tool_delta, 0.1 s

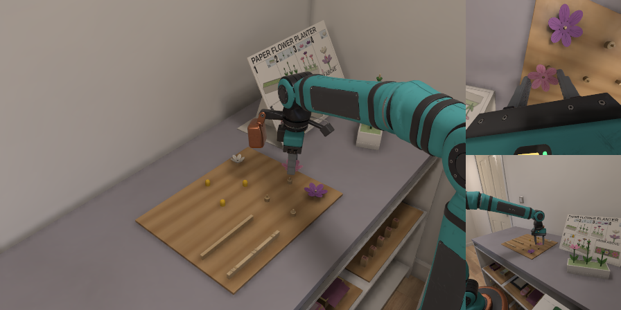R 153 753 1013, 0 100 0, -21 0 -98, 51. Camera 819, -1 58 81, 100 1 0

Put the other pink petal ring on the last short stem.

R514441470500500494495
